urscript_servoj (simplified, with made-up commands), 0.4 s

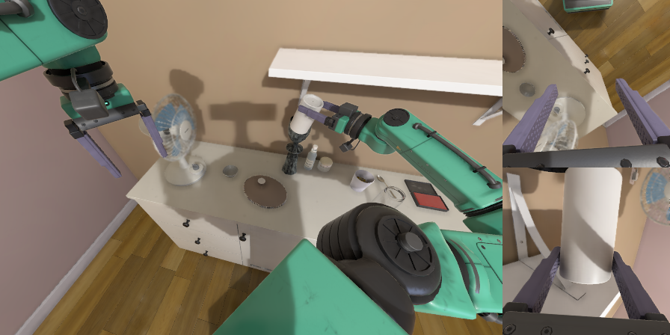R joints 102 142 -91 124 143 -20 -56, 380 -529 1224, 100 -3 -2, 3 100 0, 65. L joints 125 6 -94 75 124 -98 70, 449 -42 1237, 0 0 -100, 0 100 0, 80. Torso joints 845. Camera 113 -55 1478, 52 -45 -73, -65 -76 0
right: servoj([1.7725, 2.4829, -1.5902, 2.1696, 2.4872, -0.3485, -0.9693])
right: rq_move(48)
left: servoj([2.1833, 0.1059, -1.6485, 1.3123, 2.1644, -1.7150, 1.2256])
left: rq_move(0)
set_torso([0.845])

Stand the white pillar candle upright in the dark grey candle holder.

right: servoj([1.9904, 2.3828, -1.6920, 1.9291, 2.4926, -0.4155, -1.0810])
right: rq_move(89)
left: servoj([2.1863, 0.1140, -1.6474, 1.3204, 2.1665, -1.7159, 1.2267])
